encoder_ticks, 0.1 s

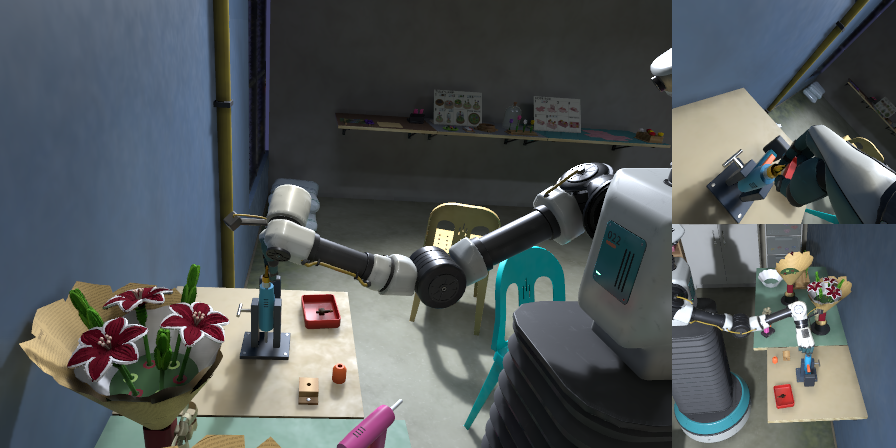R joints 56 -4 57 -40 -102 69, 622 -299 194, 0 -1 -100, 20 -98 1, 0, tips 12 35 123, 16 57 124, 7 45 63, -10 43 56, -22 41 51. Torso joints 349. Base. Camera 602 582 697, -12 -91 -39, -99 10 7
2690,2004,2696,1588,893,2836,0,12,35,123,16,57,124,7,45,63,-10,43,56,-22,41,51,349,0,0,2048

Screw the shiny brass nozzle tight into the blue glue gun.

2690,2002,2702,1601,908,2812,1,12,33,123,16,59,124,7,44,64,-10,43,55,-21,40,52,349,0,0,2048
